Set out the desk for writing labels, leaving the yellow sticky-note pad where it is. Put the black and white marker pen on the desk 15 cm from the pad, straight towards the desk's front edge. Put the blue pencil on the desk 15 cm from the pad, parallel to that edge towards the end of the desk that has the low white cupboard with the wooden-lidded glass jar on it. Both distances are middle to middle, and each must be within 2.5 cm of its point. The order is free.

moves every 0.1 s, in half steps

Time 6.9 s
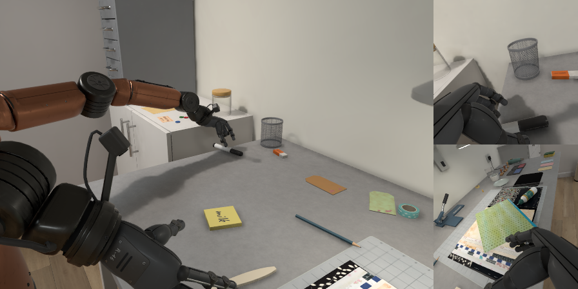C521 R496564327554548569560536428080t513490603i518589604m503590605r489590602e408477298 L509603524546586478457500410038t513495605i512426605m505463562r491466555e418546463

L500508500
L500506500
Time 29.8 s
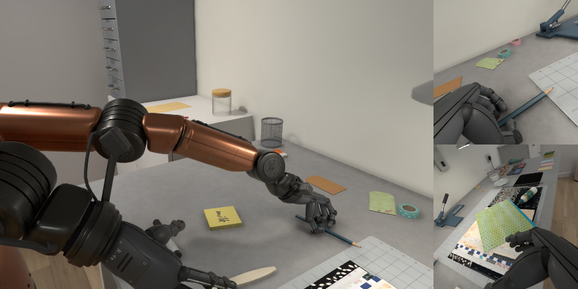C521 R496564327554548569560536429080t513490603i518589604m503590605r489590602e407478298 L561615406529588463421500439010t514477590i515445591m505464562r491466555e455549397

L500510500
L500498500t500501501i500498501
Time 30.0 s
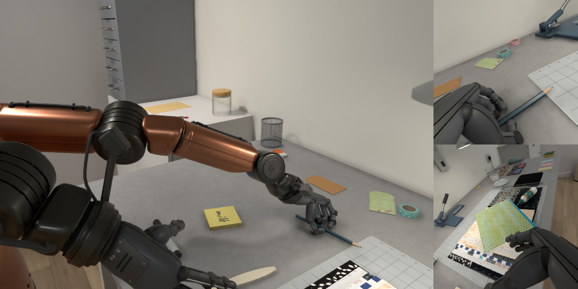C521 R496564327554548569560536429080t513490603i518589604m503590605r489590602e407478298 L561615406529588463421500439010t515477590i515445591m505464562r491466555e455550397

Lr500500501
hold
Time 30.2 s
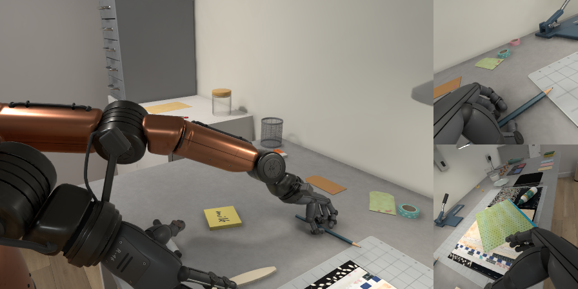C521 R496564327554548569560536429080t513490603i518589604m503590605r489590602e407478299 L562615406529588463421500439012t514478591i515443592m505463562r491466555e455550397

L497500500
hold
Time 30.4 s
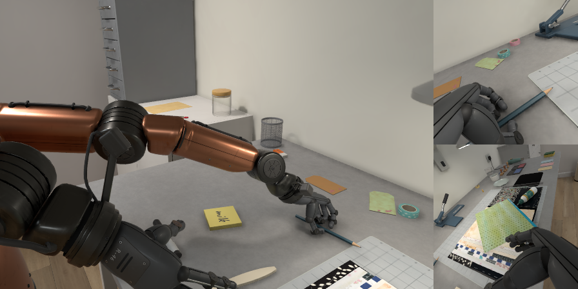C521 R496564327554548569560536429080t513490603i518589604m503590605r489590602e407478299 L561615406529588463421500439012t514478591i515443592m505463562r491466556e455550397

hold
Lt500495500i500505500
